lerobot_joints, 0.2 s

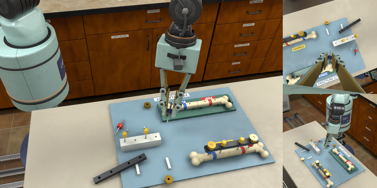R joints 40 34 113 -23 32 -84, 534 -506 111, -9 -19 -98, -90 44 0, 17. Torso joints 221. Base. Camera 330 -1070 775, 13 69 -71, 98 -18 1
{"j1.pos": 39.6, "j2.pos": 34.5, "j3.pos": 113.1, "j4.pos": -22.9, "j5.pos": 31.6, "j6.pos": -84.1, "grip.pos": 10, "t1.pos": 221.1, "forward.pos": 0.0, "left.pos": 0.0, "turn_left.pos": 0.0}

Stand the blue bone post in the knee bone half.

{"j1.pos": 43.4, "j2.pos": 34.8, "j3.pos": 110.5, "j4.pos": -4.0, "j5.pos": 34.3, "j6.pos": -103.7, "grip.pos": 5, "t1.pos": 221.0, "forward.pos": 0.2, "left.pos": 0.0, "turn_left.pos": 0.0}
